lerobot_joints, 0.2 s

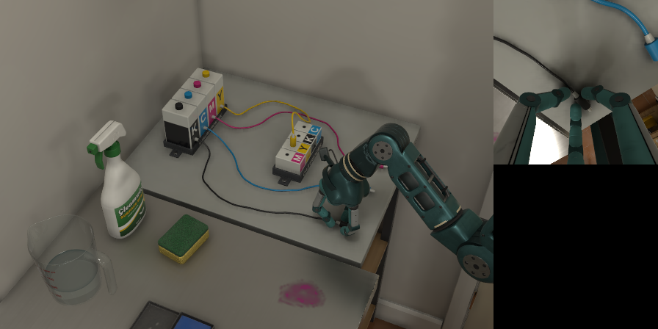R joints -14 5 120 22 -91 152, 416 128 865, 0 0 -100, -66 -75 0, 21, tips 0 -18 153, 16 9 152, -16 9 152. Torso joints 675. Base. Camera -271 784 1960, 60 -38 -70, -55 -84 -2
{"j1.pos": -14.3, "j2.pos": 5.2, "j3.pos": 120.3, "j4.pos": 21.6, "j5.pos": -90.6, "j6.pos": 152.4, "grip.pos": 14, "thumb_x.pos": 0.0, "thumb_y.pos": -18.4, "thumb_z.pos": 152.6, "index_x.pos": 16.2, "index_y.pos": 9.4, "index_z.pos": 152.3, "middle_x.pos": -16.3, "middle_y.pos": 9.4, "middle_z.pos": 152.3, "t1.pos": 674.5, "forward.pos": 0.0, "left.pos": 0.0, "turn_left.pos": 0.0}

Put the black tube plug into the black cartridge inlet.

{"j1.pos": -14.2, "j2.pos": 4.8, "j3.pos": 119.7, "j4.pos": 21.5, "j5.pos": -90.2, "j6.pos": 152.1, "grip.pos": 1, "thumb_x.pos": 0.0, "thumb_y.pos": -13.4, "thumb_z.pos": 152.6, "index_x.pos": 12.2, "index_y.pos": 7.4, "index_z.pos": 152.3, "middle_x.pos": -12.3, "middle_y.pos": 7.4, "middle_z.pos": 152.3, "t1.pos": 674.2, "forward.pos": 0.0, "left.pos": 0.0, "turn_left.pos": 0.0}
